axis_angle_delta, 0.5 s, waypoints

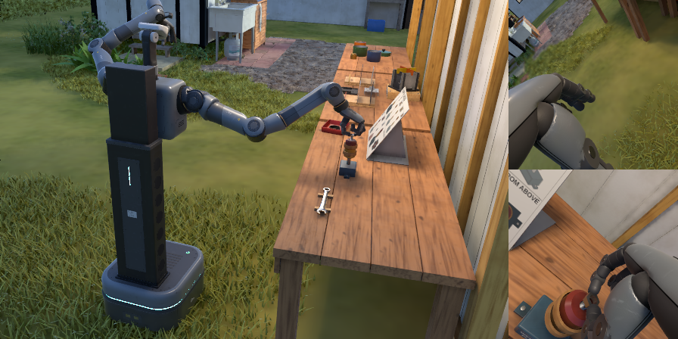R 153 -891 1018, -1 -1 -100, 17 -98 1, 5, tips 16 30 107, 25 59 109, 6 45 65, -13 42 58. L 577 184 1253, 0 0 -100, -100 -1 0, 96, tips 17 13 122, 29 -106 123, 6 -107 125, -18 -107 121. Base. Camera -1837 -1078 1719, 87 27 -41, 31 -95 4

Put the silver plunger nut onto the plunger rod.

right position: 0.0 0.0 -0.4; gripper: 0.0; thumb: 0.1 0.3 -0.1; index: 0.0 -0.4 -0.2; middle: 0.0 0.0 0.0; ring: 0.0 0.0 0.0
left position: 0.0 0.0 0.0
base: 0.0 0.0 0.0
